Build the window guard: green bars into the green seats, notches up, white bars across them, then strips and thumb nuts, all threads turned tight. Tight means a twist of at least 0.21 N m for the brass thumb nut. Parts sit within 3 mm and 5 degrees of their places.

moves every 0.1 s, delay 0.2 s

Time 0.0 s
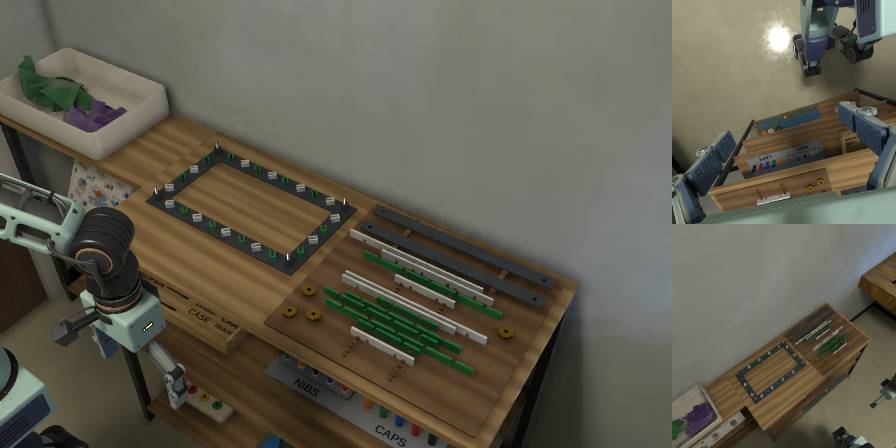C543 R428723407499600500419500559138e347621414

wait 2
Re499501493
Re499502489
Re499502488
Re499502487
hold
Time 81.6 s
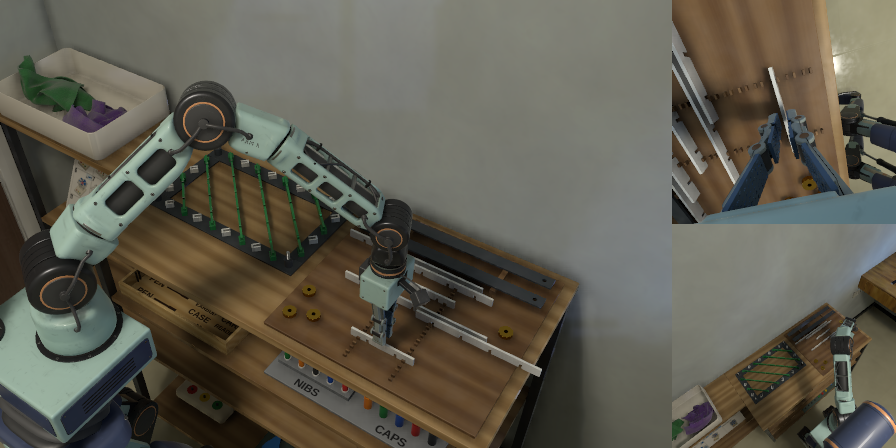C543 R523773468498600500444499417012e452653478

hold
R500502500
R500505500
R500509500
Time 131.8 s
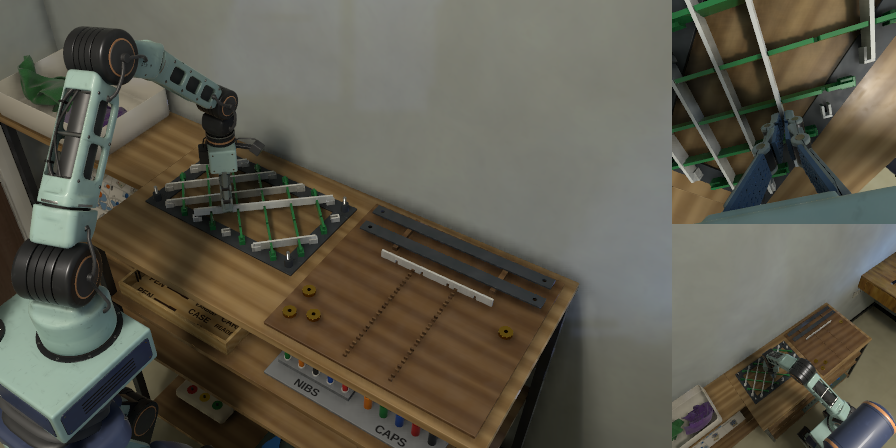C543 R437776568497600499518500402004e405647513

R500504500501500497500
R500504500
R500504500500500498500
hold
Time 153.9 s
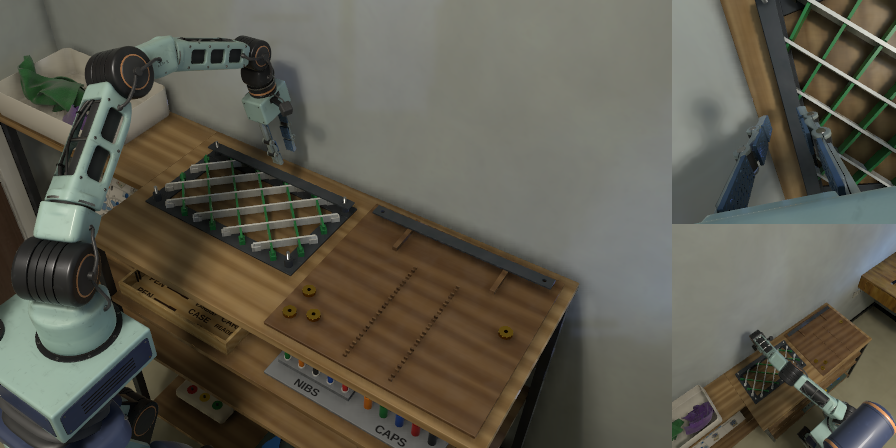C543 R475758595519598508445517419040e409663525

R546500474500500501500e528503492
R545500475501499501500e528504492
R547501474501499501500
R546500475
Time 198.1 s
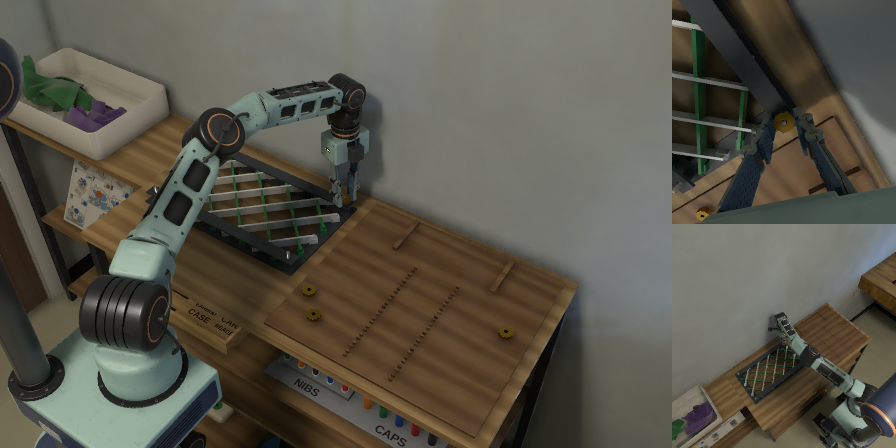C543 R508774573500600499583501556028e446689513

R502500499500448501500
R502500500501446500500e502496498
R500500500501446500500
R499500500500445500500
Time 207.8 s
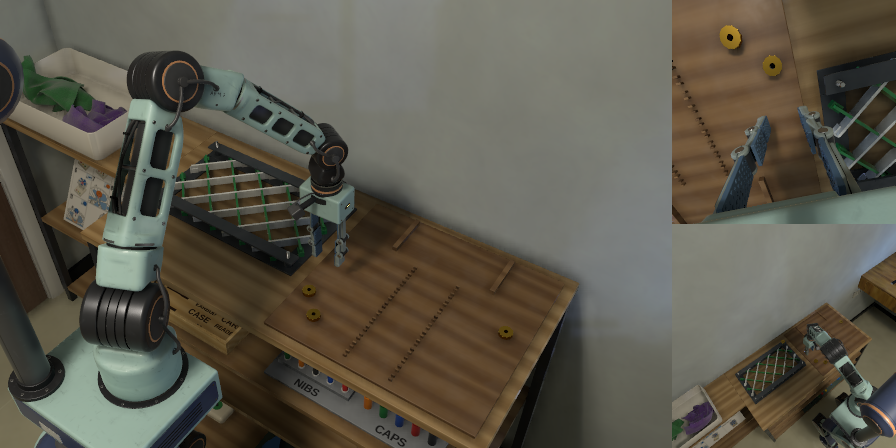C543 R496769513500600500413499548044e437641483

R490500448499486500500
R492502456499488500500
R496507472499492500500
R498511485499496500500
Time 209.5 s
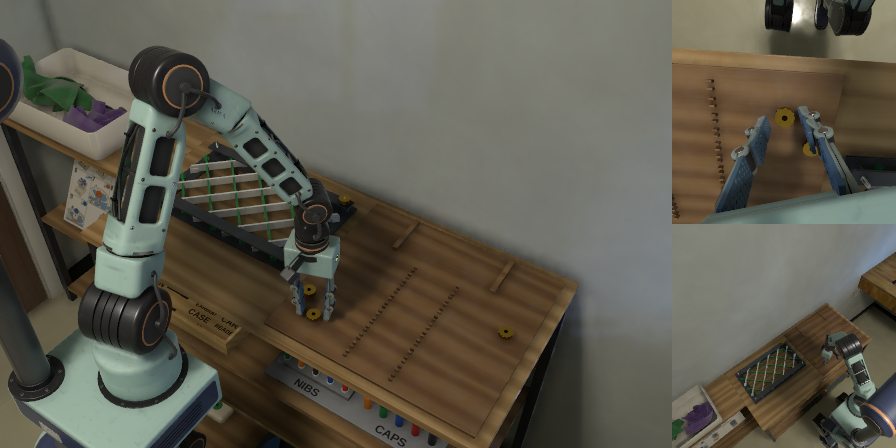C543 R490777488499600500403499526044e443635472

R500505500
R501503500e499502505
Re498502504
hold
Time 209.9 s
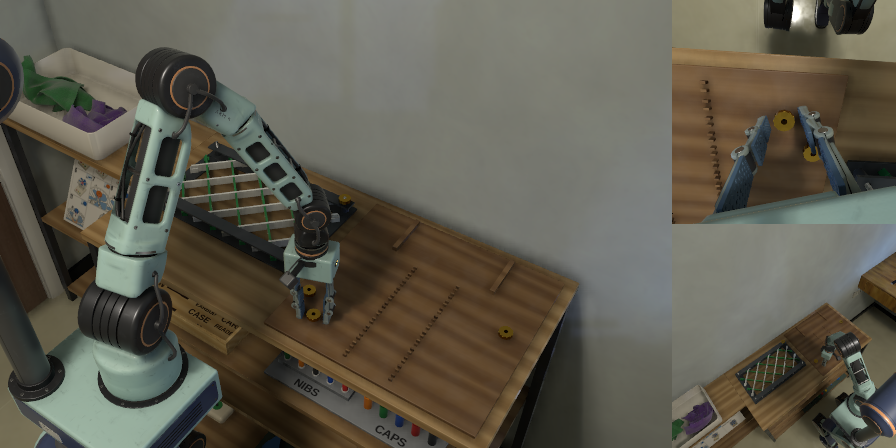C543 R489780488499600500403499526044e444636474

R500500500
R500500500500501500460
R500500500500501500460
R500500500500500500460
R500500500500500500466
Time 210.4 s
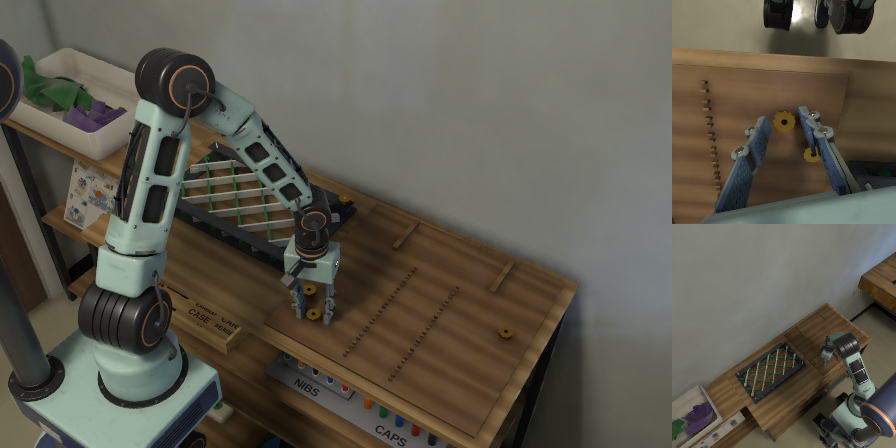C543 R489780488499600500404499527039e443637474

hold
hold
hold
hold
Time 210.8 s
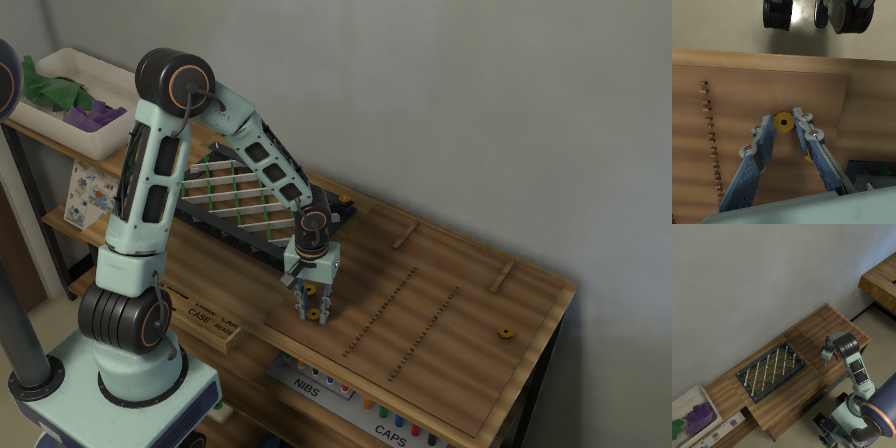C543 R489780488499600500404499527028e443637474

R500495500
R499488501500499500500
R496477503500498500500
R492468507500496500500
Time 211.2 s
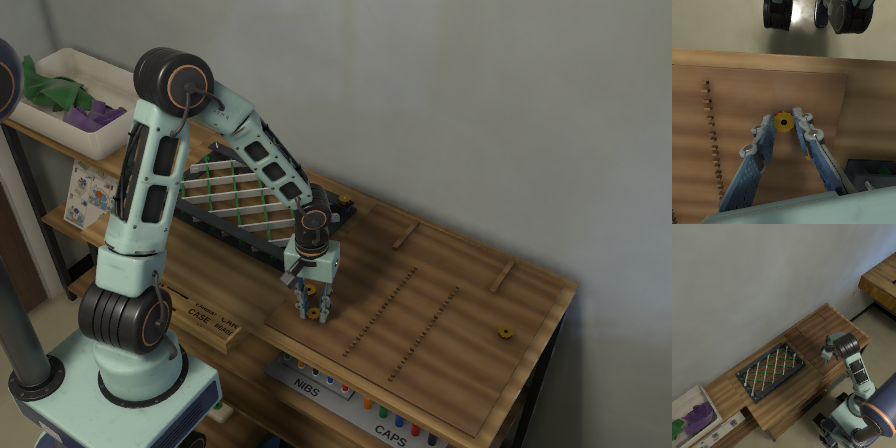C543 R489778488499600500404499526028e442635473

R481469518500491500500
R471475529500486500500
R464487536499483500500
R460496538500482500500
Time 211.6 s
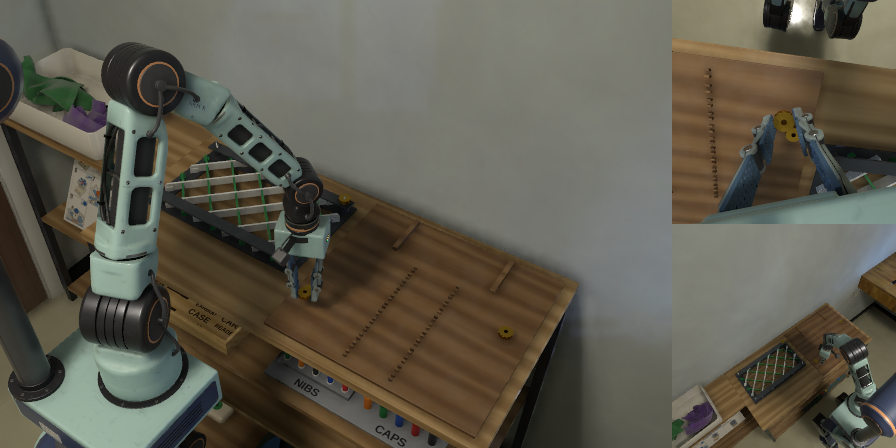C543 R482765495499600500401499514028e432629465

R459500539500481500500
R460499538501481501500
R461500538501481501500e485504511
R461500538500481501500
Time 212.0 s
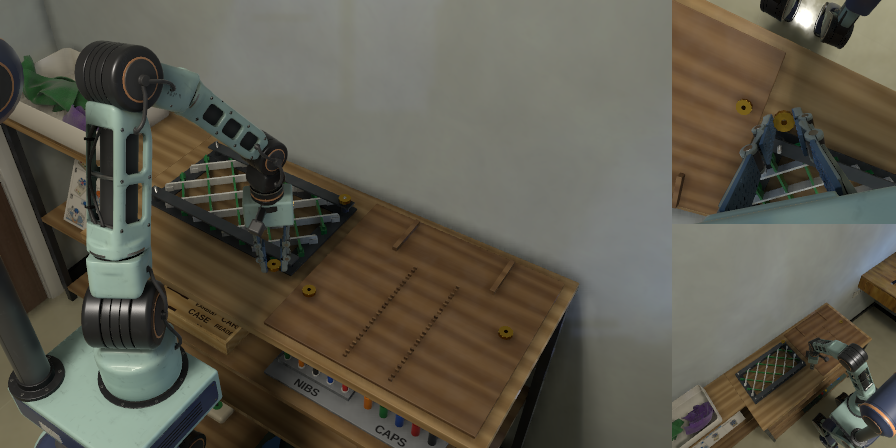C543 R465764512500600499401500485028e425630467

R460500538500481500500
R460500538501481500500
R460500538501481501500
R460500538500481501500
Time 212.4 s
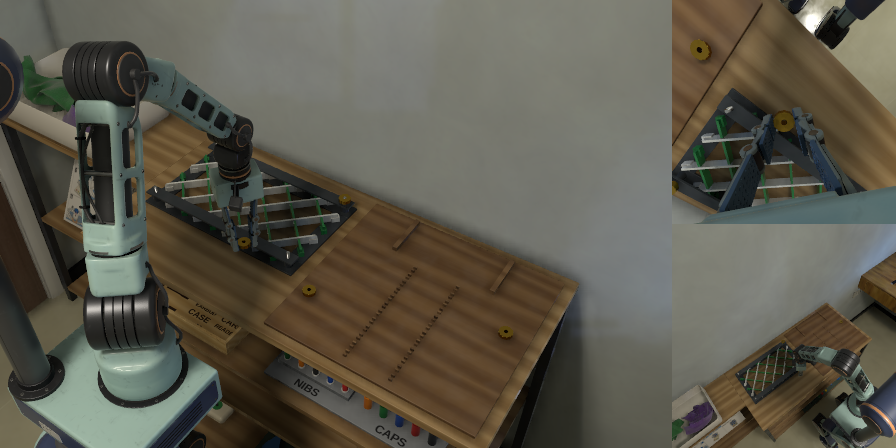C543 R448764529500600499410500457028e419633474

R461500538500482500500
R461500537501482500500
R459500538501481501500e486514518
R461500538501481501500e485516519
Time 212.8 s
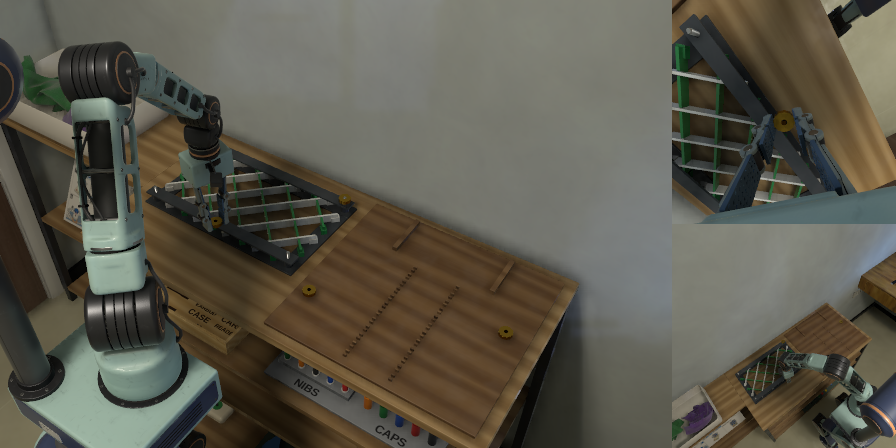C543 R431764546500600499425499434028e414638481

R460500539501480500500
R461500538501481500500
R460499538500481501500
R461500537500482501500
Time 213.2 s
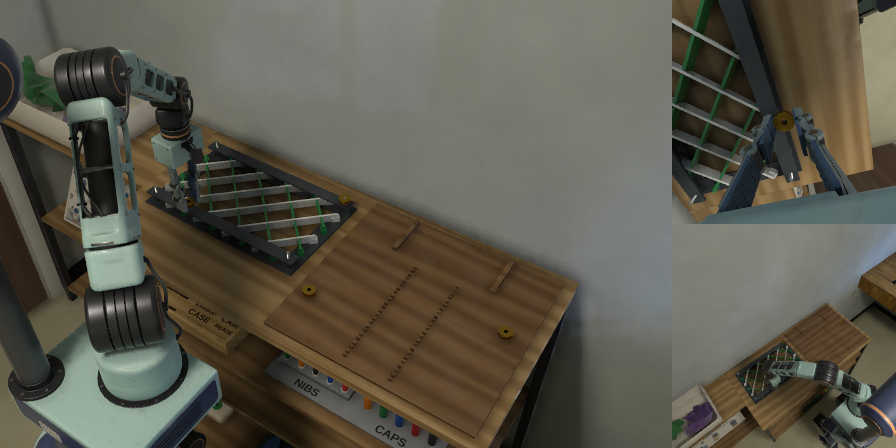C543 R413764563500600499448499415028e407646490

R462500536501482500500
R463500535501482500500
R472502527501487501500
R482505518501491501500
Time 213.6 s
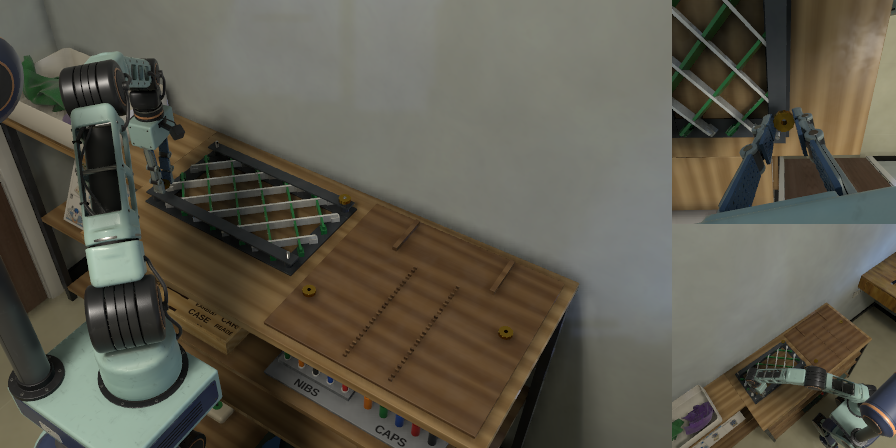C543 R397764579500600498473498404028e403658500

R492507508
R497508503
R500506500
hold
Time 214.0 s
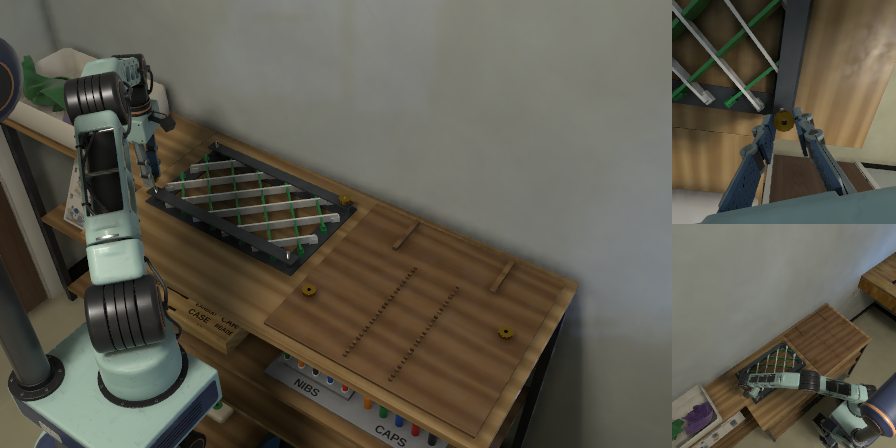C543 R392767584500600499481499402028e402664504

hold
hold
hold
R501502501
R502504501
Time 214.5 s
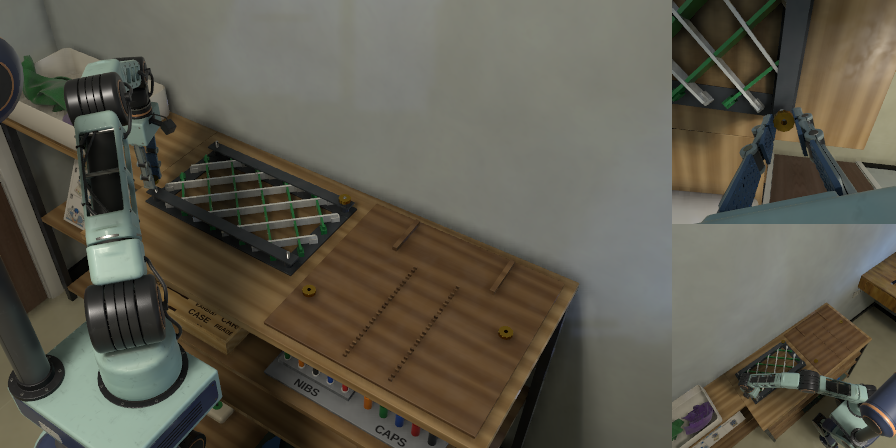C543 R392768584500600499481499402028e402664504

R502506501500500501500
R501505501
R500505501
R500505500
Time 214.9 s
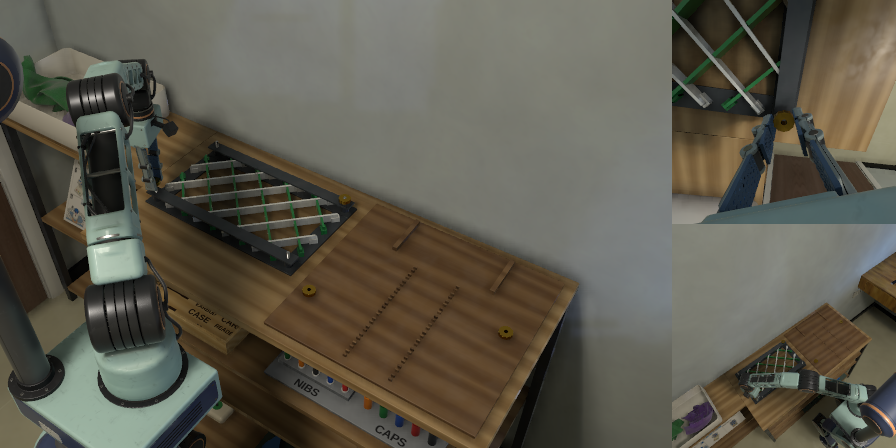C543 R393770584499600499481499402028e403665505

R500506500
R500506500
R500506500
R500505499
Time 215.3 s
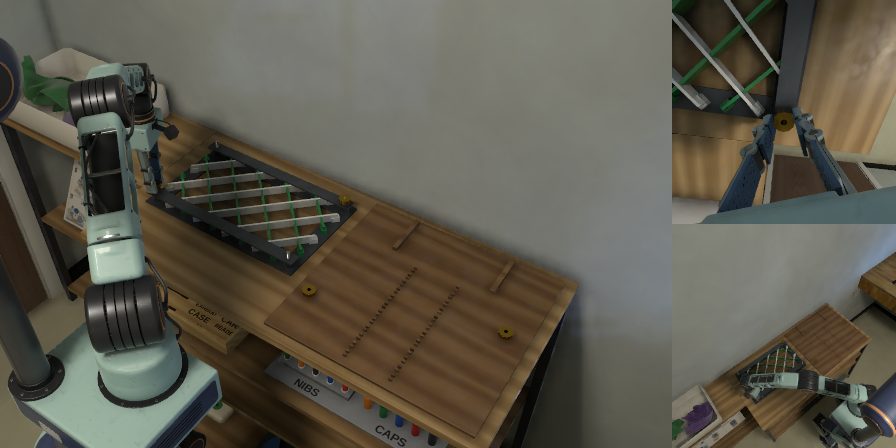C543 R393772585499600499481499402028e403666505

R500503500
hold
hold
R500503500500521500500e491502498
R500502500500543500500
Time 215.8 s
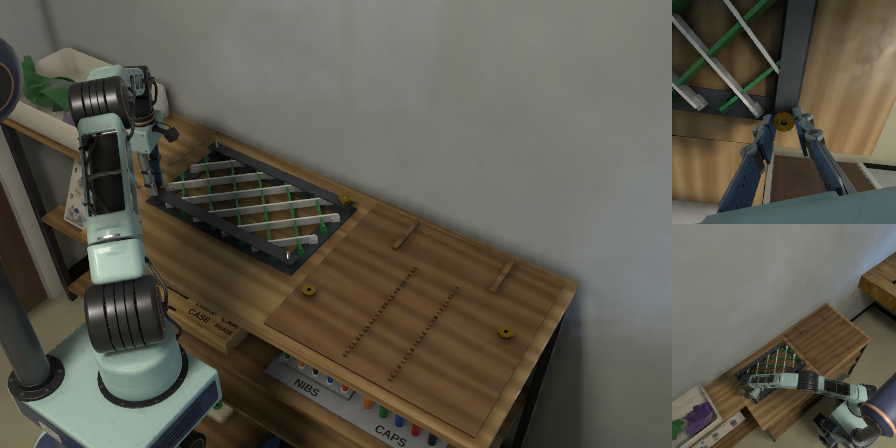C543 R393773584499600499481499402028e403667506

R500502500499552499500
R500502500499552499500
R500502500499553500500
R500502500499553500500
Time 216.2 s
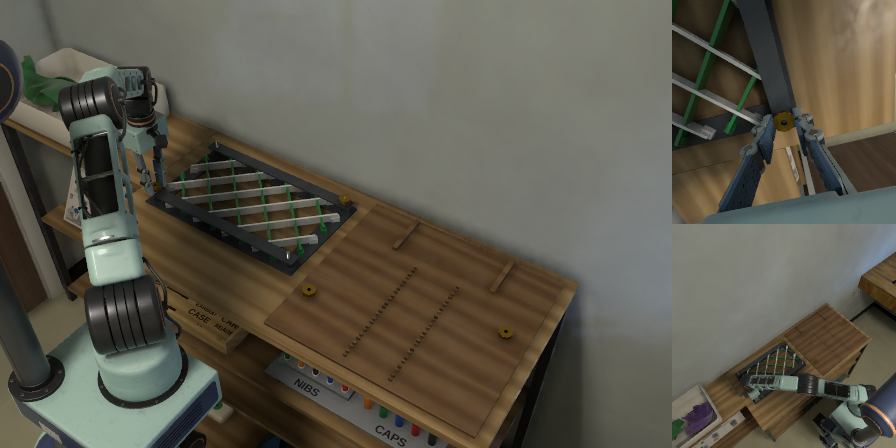C543 R393773584499600499429499430028e397668505

R500502500499553500500e485506499
R500502500499553500500
R500502500499553500500
R500501500499553500500
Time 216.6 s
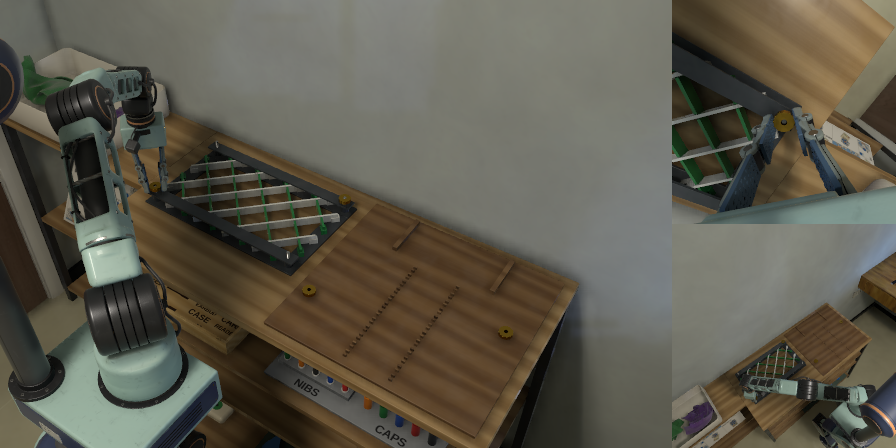C543 R393773584499600499400499501028e392669504

R500501500499553500500
R499501500499552500500
R499501500499552500500e487508498
R499501500499552500500
